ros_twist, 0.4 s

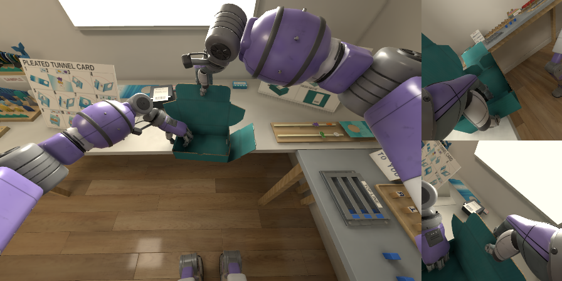R 567 -11 1039, 2 1 -100, 96 28 2, 0, tips 22 48 121, 23 60 127, 5 52 124, -12 46 120. L 508 102 831, -1 0 -100, 7 100 0, 26, tips 15 -26 123, 21 -64 124, 4 -70 124, -12 -68 121. Base. Camera 149 -5 1329, 59 -4 -80, -7 -100 0

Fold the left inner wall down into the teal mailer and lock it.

right_twist: {linear: {x: 0.000, y: 0.000, z: 0.000}, angular: {x: 0.00, y: 0.00, z: 0.00}}
right_gripper: {position: 0.000}
right_thumb: {thumb_x: -0.002, thumb_y: 0.000, thumb_z: 0.000}
right_index: {index_x: 0.000, index_y: 0.000, index_z: 0.000}
right_middle: {middle_x: 0.000, middle_y: 0.000, middle_z: 0.000}
right_ring: {ring_x: 0.000, ring_y: 0.000, ring_z: 0.000}
left_twist: {linear: {x: 0.002, y: 0.010, z: -0.003}, angular: {x: 0.00, y: 0.00, z: 0.00}}
left_gripper: {position: 0.004}
left_thumb: {thumb_x: 0.001, thumb_y: -0.015, thumb_z: -0.005}
left_index: {index_x: 0.000, index_y: 0.012, index_z: -0.004}
left_middle: {middle_x: 0.000, middle_y: 0.008, middle_z: -0.003}
left_ring: {ring_x: 0.000, ring_y: 0.005, ring_z: 0.000}
cmd_vel: {linear: {x: 0.000, y: 0.000}, angular: {z: 0.000}}
